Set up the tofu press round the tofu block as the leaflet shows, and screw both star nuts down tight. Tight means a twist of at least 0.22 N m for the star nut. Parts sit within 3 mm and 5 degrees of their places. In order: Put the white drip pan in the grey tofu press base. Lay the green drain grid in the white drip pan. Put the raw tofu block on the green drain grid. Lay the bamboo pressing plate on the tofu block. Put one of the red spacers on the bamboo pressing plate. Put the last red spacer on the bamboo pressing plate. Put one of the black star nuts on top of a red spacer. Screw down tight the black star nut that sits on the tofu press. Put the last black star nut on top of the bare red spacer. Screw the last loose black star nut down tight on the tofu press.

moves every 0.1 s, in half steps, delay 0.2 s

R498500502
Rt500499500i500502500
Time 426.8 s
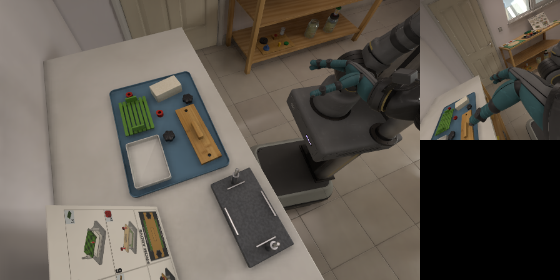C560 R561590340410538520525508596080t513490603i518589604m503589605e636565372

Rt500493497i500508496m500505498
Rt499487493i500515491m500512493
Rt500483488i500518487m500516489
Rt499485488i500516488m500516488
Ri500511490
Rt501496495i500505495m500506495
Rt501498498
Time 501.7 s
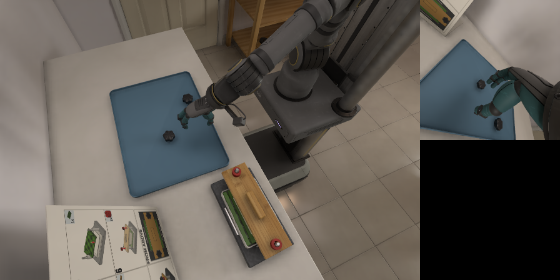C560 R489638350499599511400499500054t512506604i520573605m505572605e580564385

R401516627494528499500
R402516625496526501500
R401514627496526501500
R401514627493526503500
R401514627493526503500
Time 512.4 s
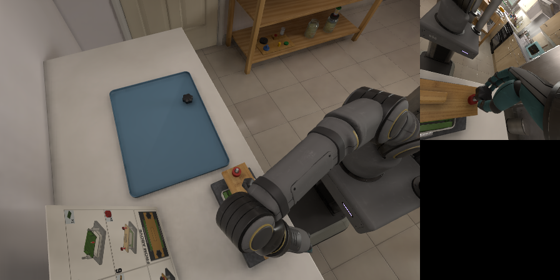C560 R543629262500600500598500482032t513517604i520562605m505562605e578585311

hold
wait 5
R498504500494500497500
R496510499491500494500
R496518499491500494500
R498520500494506497500
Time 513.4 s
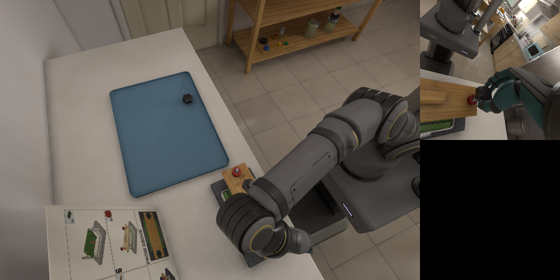C560 R543630262501600497598498481032t513517604i520562605m505562605e578585312

R500516502496538497500
R500506502498574500500e538450541
R500500502498608500500t502510499i499494499m500497500
R500500502500626500500t503511498i499493498
R500500502500634500500t502508499i499495499m500499500
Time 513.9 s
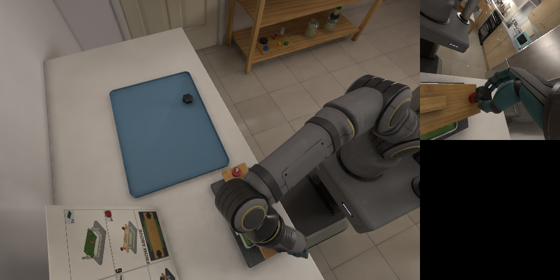C560 R542633262501600494585496448032t512517604i521562605m505561605e582578318

R500500502500636500500
R499500504500638500500t502510498m500498499
R501502504498636500500t502512498i499494499m500497499
R502502502498632500500t503513498
R502500502500624500500t503512498i499493499m500496499
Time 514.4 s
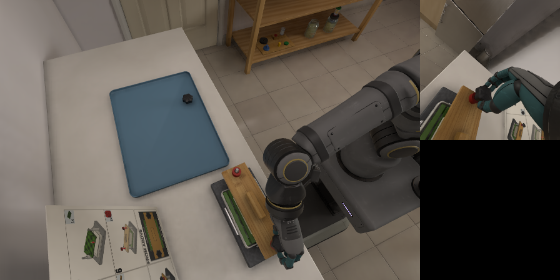C560 R542633262496600497497497400032t512517604i520562605m505562605e609564323

R502500502500614500500
R502500500500602502500t503510498
R500498498500594502500e551500472
R500498498500592502500
R500498498500596500500e545512428
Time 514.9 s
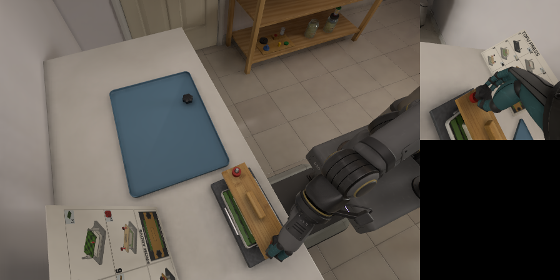C560 R543633263495600501422496437032t513518604i521563606m505562605e626561321

R500498498502604500500
R500498498502614500500e551546367
R500500498502626500500
R501502496502634500500t500510498i499491498
R501502496502636500500
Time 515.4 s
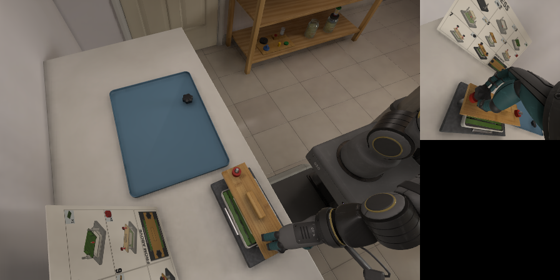C560 R543633263497600505403496525032t514517604i521563606m505562605e636568298

R498502498500636500500
R498502498500634500500
R498502498500626498500e390570443
R498500500500612498500
R500498500500574498500t503511498i498493499
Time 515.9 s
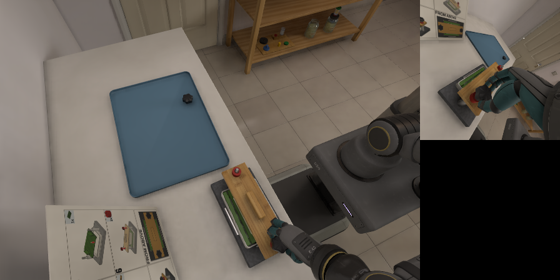C560 R543633262502600505462496593032t512517604i521562605m505562605e624589273

hold
hold
R500498502
hold
Rt501508499i499494499m500497500
